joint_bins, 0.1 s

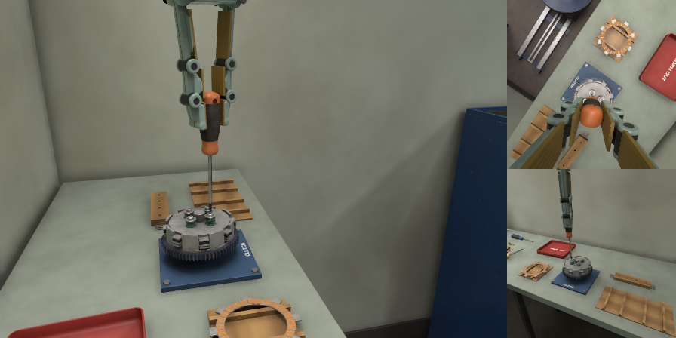R joints 1 30 103 0 47 -158, 769 -14 278, 0 0 -100, 39 92 0, 31. Torso joints 153. Base. Camera 429 524 395, 42 -85 -32, -90 -44 0

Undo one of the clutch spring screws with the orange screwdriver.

128 128 127 127 129 161 31 128 128 128 128
